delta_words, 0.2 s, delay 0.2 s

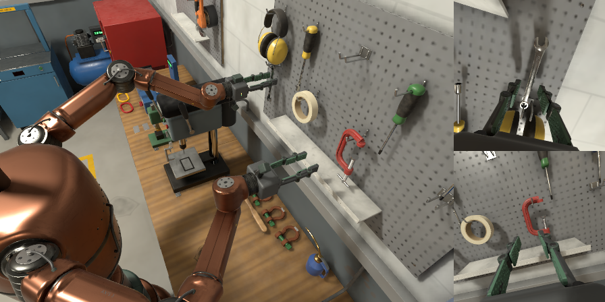R 235 626 572, 91 0 42, 42 0 -91, 46. L 169 603 1026, 91 0 42, -42 0 91, 46. Camera 2211, -1 71 71, 100 1 0

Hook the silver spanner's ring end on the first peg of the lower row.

R right 0 L left 9 down 1 near 3
